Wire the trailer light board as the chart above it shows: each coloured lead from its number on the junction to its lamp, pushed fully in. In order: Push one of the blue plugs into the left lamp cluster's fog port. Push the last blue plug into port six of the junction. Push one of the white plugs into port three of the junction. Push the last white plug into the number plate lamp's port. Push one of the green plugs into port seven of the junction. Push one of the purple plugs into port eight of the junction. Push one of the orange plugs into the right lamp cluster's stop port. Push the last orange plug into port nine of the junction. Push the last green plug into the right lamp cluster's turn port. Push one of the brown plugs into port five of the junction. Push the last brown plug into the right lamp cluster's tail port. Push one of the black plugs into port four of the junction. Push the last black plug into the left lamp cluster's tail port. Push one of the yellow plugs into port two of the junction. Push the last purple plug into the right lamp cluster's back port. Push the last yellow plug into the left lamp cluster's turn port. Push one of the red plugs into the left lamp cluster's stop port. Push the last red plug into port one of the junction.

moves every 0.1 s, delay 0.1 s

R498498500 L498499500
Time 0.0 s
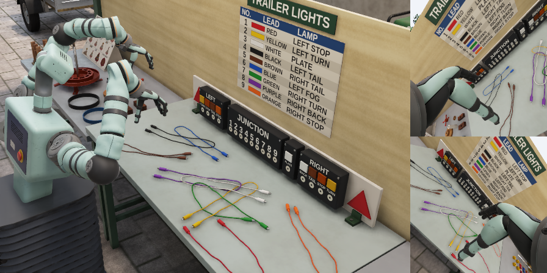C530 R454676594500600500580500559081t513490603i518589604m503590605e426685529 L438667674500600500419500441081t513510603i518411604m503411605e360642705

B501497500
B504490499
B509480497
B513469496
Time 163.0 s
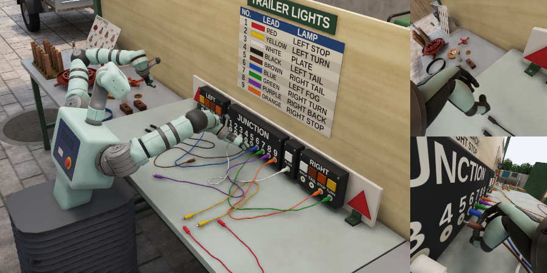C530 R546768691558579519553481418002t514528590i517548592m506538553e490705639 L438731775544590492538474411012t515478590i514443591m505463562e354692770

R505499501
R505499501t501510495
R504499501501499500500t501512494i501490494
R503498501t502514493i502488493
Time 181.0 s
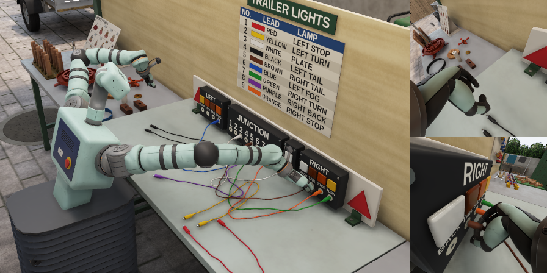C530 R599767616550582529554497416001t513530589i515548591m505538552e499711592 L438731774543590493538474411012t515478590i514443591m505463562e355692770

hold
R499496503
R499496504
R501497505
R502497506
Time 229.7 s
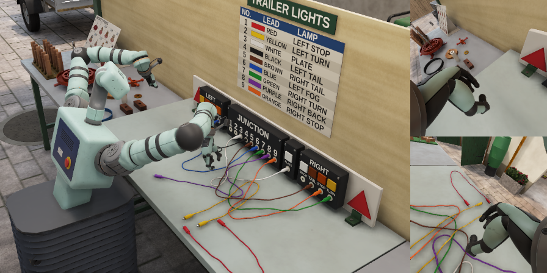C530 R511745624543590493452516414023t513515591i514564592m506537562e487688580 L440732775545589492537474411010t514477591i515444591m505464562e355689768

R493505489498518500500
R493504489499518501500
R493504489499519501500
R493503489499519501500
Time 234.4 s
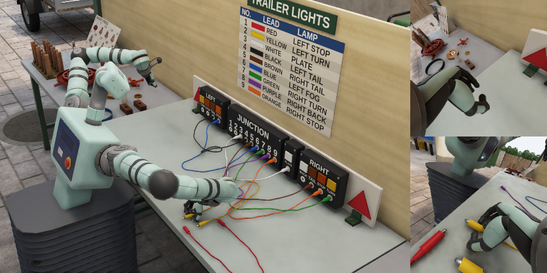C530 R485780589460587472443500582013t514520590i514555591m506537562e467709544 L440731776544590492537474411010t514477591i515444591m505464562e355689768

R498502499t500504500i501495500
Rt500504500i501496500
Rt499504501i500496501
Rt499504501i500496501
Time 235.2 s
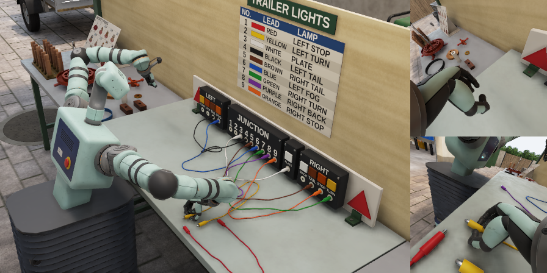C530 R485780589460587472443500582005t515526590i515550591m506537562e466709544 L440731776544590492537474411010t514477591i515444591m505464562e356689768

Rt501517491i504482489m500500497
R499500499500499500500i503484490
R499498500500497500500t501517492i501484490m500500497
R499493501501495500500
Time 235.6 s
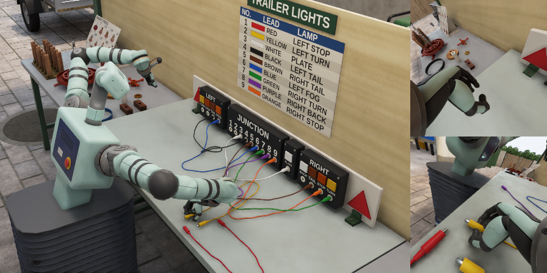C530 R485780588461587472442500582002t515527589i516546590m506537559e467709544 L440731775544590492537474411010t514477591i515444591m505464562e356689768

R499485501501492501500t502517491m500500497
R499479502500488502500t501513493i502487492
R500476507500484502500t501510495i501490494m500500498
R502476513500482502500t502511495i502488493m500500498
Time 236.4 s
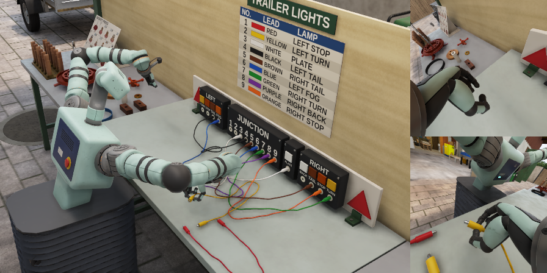C530 R487764598473586457413496549002t514527590i517547591m506537553e476708552 L440731775544590492537474411010t514477591i515444591m505464562e355689768

R506483530500482502500
R506484530500482502500t502510495i502491494
R506485530500481502500t502512495i503489493
R506486530500481501500t502514494i503488492
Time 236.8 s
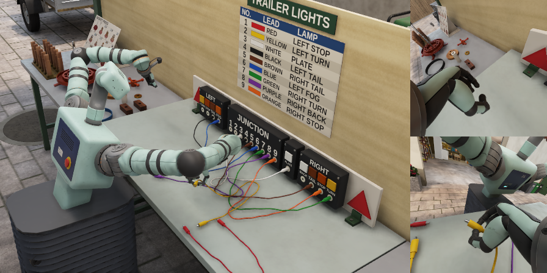C530 R491757611483585451403493521003t515527590i516547591m506538552e487705567 L440731776544590492537474411010t514477591i515444591m505464562e355689768

R506489530500482501500t502515492i503486491
R506492530499482502500t502517491i504485489
R506494529499481502500i504484489
R506496529499481501500t502517491
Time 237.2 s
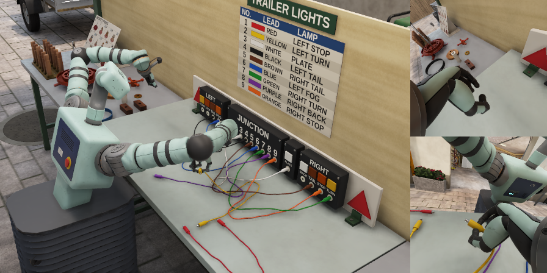C530 R494754623494585447400491497002t516527590i516546591m506538552e494701585 L440731776544590492537474411010t514477591i515444591m505464562e355689768

R505498529499481501500e500485550
R505498529499481501500t502515492i503486490e495483551
R506497529500482501500t502517491i504484489e493487549
R506498528500482501500e491491547
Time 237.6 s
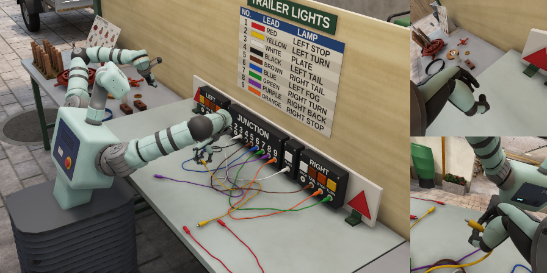C530 R498753638510584446407488465002t516527590i516546591m506538552e495694606 L440731776544590492537474411010t514477591i515444591m505464562e355689768

R506499528499481501500
R507499529499481500500
R507498529499481500500
R506499528499481500500
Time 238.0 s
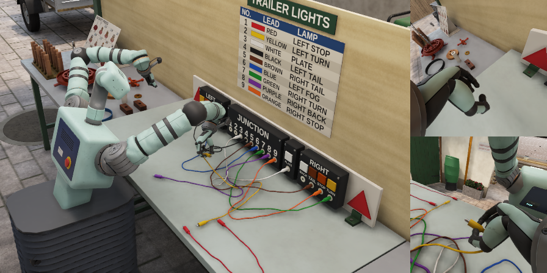C530 R502753652523583449421485440002t516527590i516546591m506538552e489690626 L440731776544590492537474411010t514477591i515444591m505464562e355689768

R506499528499481500500
R506499527499481500500
R506499527499481500500
R506499527498481500500
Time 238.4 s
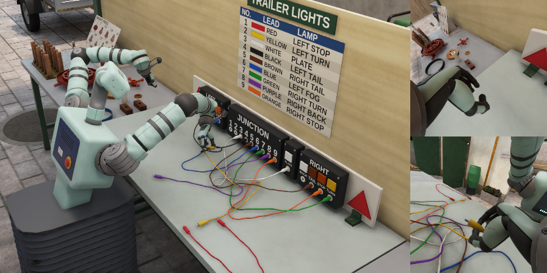C530 R506753665536582456442483420002t516527590i516546591m506538552e481689642 L440731776544590492537474411010t514477591i515444591m505464562e355689768

R506500527498481500500
R507501527499480500500
R507502527499481500500
R507503527499481499500e493515517
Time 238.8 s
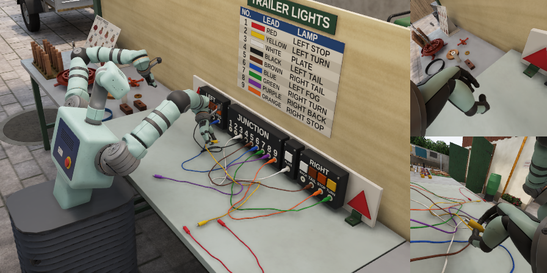C530 R509753677546581464464480409002t516527590i516546591m506538552e474691653 L440731776544590492537474411010t514477591i515444591m505464562e355689768

R506505527499481499500
R507506527499481499500
R507506526499481499500
R507505526499481499500
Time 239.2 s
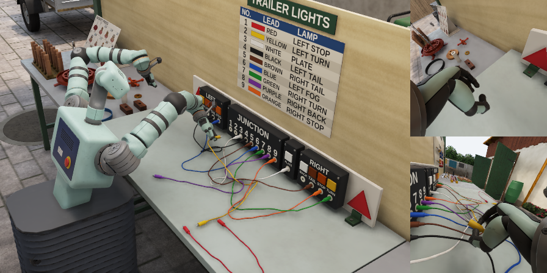C530 R513756692556580479495477403002t515527590i516546591m506538552e470697660 L440731776544590492537474411010t514477591i515444591m505464562e355689768

R508506526499481499500
R508507526499481499500
R510508523500481499500e504515503
R512510520500481499500e508515500
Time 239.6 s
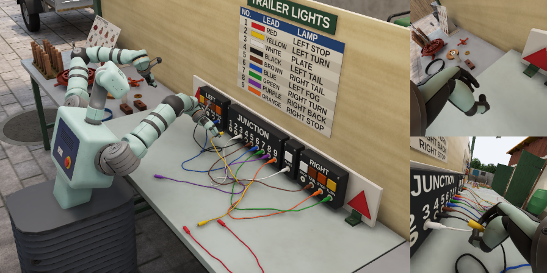C530 R517759704561579493523475406002t515527590i516546591m506538552e468702664 L440731776544590492537474411010t514477591i515444591m505464562e355689768

R515513516500482498500e510515497
R516514512500484498500
R515513509500487499500
R514510507500489500500
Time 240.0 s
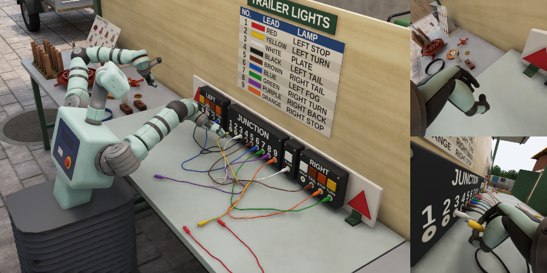C530 R524766712562578508545472415002t515527590i516546591m506538552e471707663 L440731776544590492537474411010t514477591i515444591m505464562e355689768

R513505505501493500500
R510501503t502515492i503485490
R506499502t501511495i502489493
R503499501t501507498i502493496
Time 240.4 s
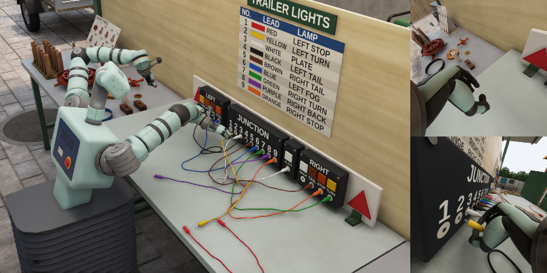C530 R529768715562578514552473419002t515527590i516546591m506538552e473711662 L440731776544590492537474411010t514477591i515444591m505464562e355689768

hold
R500498498500500499500i500492495
hold
hold
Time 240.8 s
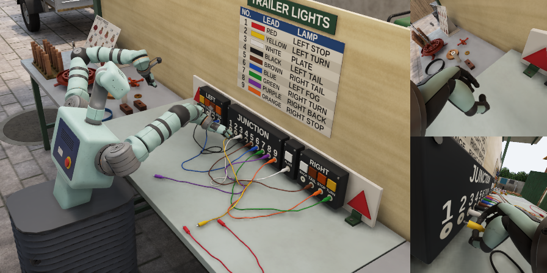C530 R530768716562577513552472419003t515526591i516547591m506538552e473712663 L440731776544590492537474411010t514477591i515444591m505464562e355689768

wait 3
R500498498
hold
hold
R501498498t502509496i501493497
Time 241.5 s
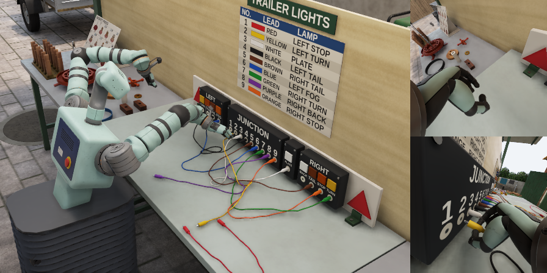C530 R530768716562577513552472419004t515526591i516546591m506538552e473712663 L440731776544590492537474411010t514477591i515444591m505464562e355689768

R502498499
R503499500
R504499500
R504498500
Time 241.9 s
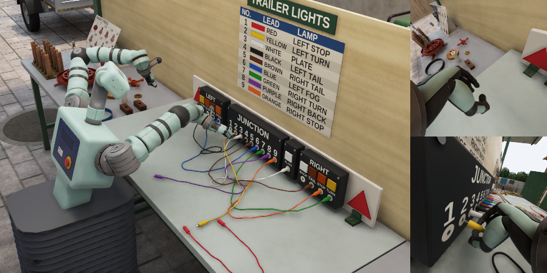C530 R531768716562577513552472419003t515526591i515547592m506538552e473713663 L440731776544590492537474411010t514477591i515444591m505464562e355689768

R504498501
R503497501502500501500
R501496501504500502500t502510495i502491494
R500496500503499502500t503512494i503489493
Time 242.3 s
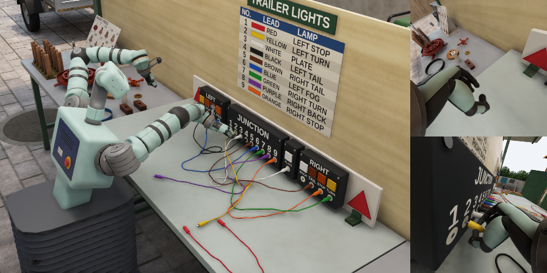C530 R532768717562577514552473419003t515526590i515547592m506538552e473714664 L439731776544590492537474411010t514477591i515444591m505464562e355689768

R500496500502499502500t504514493i503488492
Rt504515492i503486491
Rt504517491i504485490
Ri504484489
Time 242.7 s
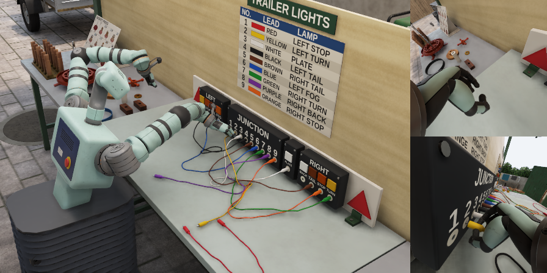C530 R532767718560578517553477418002t515527589i516547591m506538552e474713663 L440731776544590492537474411010t514477591i515444591m505464562e355689768

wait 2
R500498499501500500500
R500498500502500501500
R501497501502500501500
R502497501502500501500
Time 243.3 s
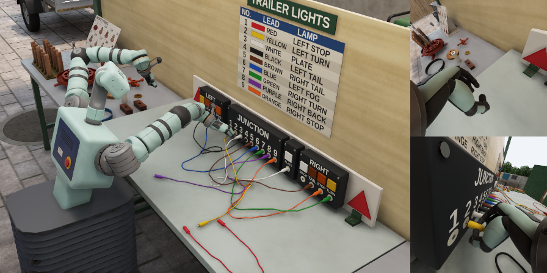C530 R532767718559579518553479418002t515528589i516547591m506538552e474713662 L440731776544590492537474411010t514477591i515444591m505464562e355689768

R503497502
R505498503
R505498503
R505498502
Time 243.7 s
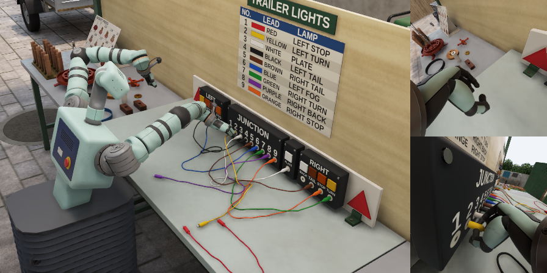C530 R533767719558579519553481418002t515528589i516547591m506538552e474714663 L439731776544590492537474411010t514477591i515444591m505464562e355689768

R504498502
hold
R502498500t503516491
R500498499
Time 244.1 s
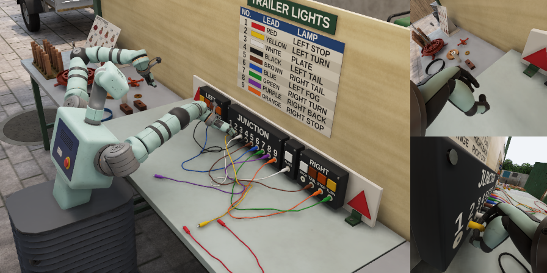C530 R533767719558579519553481418002t514528589i516547591m506538552e473715663 L439731775544590492537474411010t514477591i515444591m505464562e355689768

R499498498
hold
hold
R499498498
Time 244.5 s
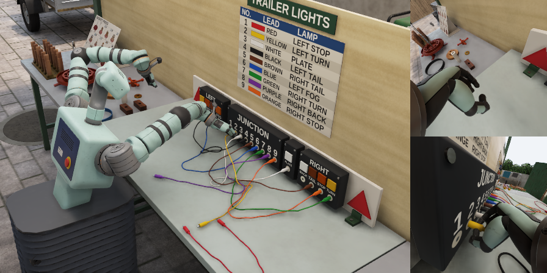C530 R533767719558579519553481418002t515528589i516547591m506538552e474713663 L440731776544590492537474411010t514477591i515444591m505464562e355689768

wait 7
Rt501516492i503485490
Rt501508497i502492496
Rt500499500i500499500
Ri499501500
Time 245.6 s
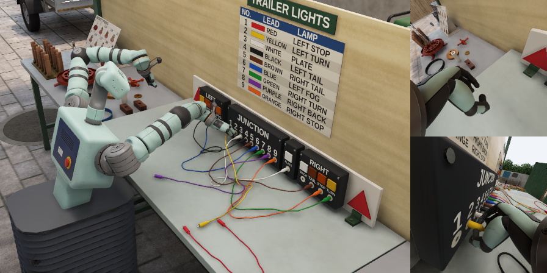C530 R533767719558579519553481418003t515527590i517547591m506538552e474713662 L439731776544590492537474411010t514477591i515444591m505464562e355689768

Rt500499499
Rt500498499i499502499
Rt500497499
Ri500502500
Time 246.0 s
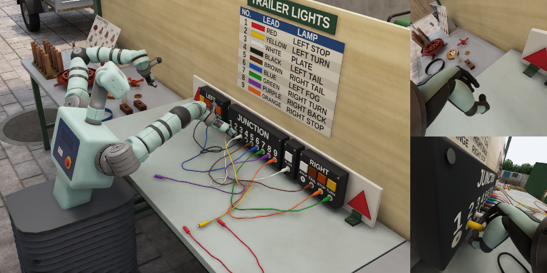C530 R533767719558579519554481418006t515525589i515549591m506538552e474713662 L440731776544590492537474411010t514477591i515444591m505464562e355689768

Rt500499500i500501500
Rt500502500i500502500m500500502
Ri500502500m500499505
R499497498t500502501
R500494498m500500504
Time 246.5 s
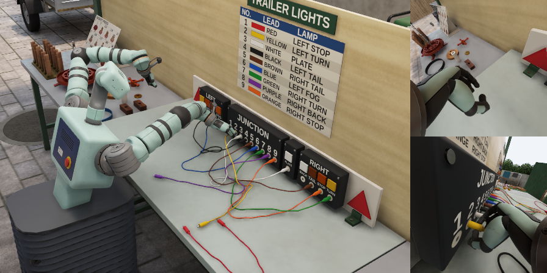C530 R533767719558579519554481418007t515525589i515552591m506537555e474713662 L439731776544590492537474411010t514477591i515444591m505464562e355689768

R498488498m500500503
R495481497m500499503
R485474492
R472470486m500500503
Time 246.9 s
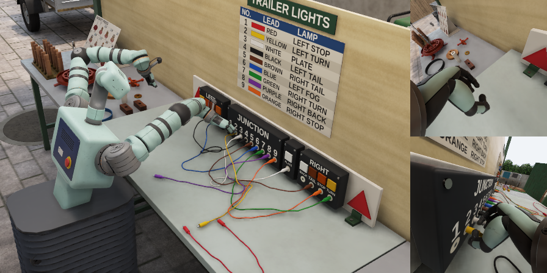C530 R531761718558579519554481418007t515525590i515553591m506537559e474709662 L440731776544590492537474411010t514477591i515444591m505464562e355689768

R467473482i500501500
R470480481
R477487484500501501500
R485492489m500500501
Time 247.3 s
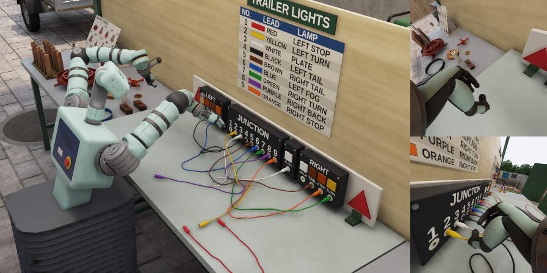C530 R518751712559578520554481418007t515525590i515553591m506537561e473693655 L439731776544590492537474411010t514477591i515444591m505464562e355689768

R493495494
hold
R499498498
hold
R499499498
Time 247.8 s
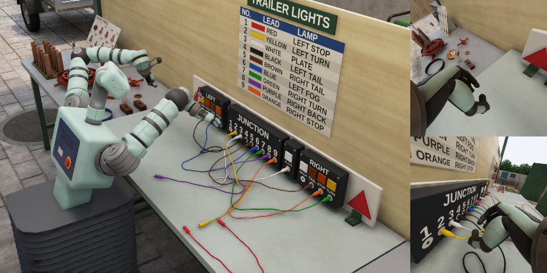C530 R516750710558579520553481418007t515526590i515553591m506537562e472690654 L440731776544590492537474411010t514477591i515444591m505464562e355689768

B500497500
B500490500
B500480500
B500470500
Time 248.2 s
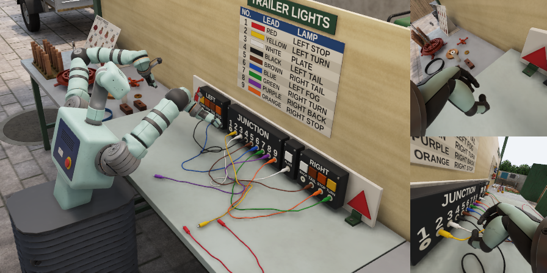C530 R517750708558579519553481418007t515526590i515553591m506537562e473690652 L441732774544589492537474411010t514477591i515444591m505464562e356689767

B500461500
B501453500
B501447500
B500441499
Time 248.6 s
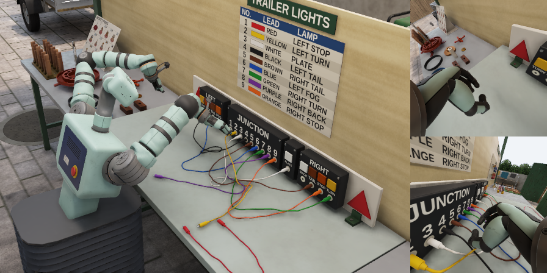C530 R527750692558579519553481417007t515526590i515553591m506537562e482690638 L451731758544590492537474411010t514477591i515444591m505464562e366689753

B500437499
B500435500
B500434500
B500434499
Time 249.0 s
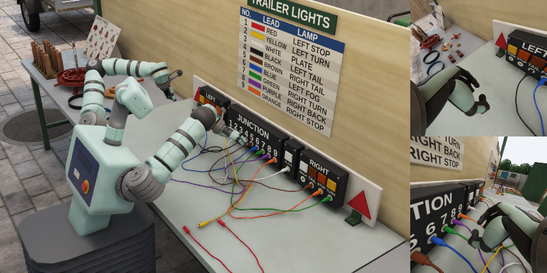C530 R543750668558579519553481417007t515526590i515553591m506537562e497690615 L467731734544590492537474411010t514477591i515444591m505464562e381689730

B500436499
B500440500
B501445500
B501452499
